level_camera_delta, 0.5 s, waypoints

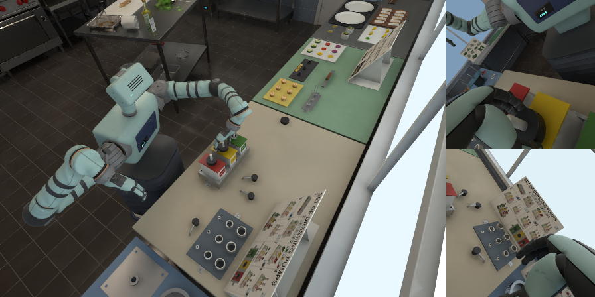R -350 719 411, 0 100 0, 95 0 -33, 57, tips 12 5 104, 20 74 105, 5 74 105. L -57 877 740, 0 100 0, 82 0 57, 45, tips 12 -10 105, 21 -68 105, 5 -68 105. Base. Camera 1019, -5 77 64, 100 7 0

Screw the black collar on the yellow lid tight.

R500500501500500500501t499500501m500500500 L501501501500415500512t500506500i500494500m500494500
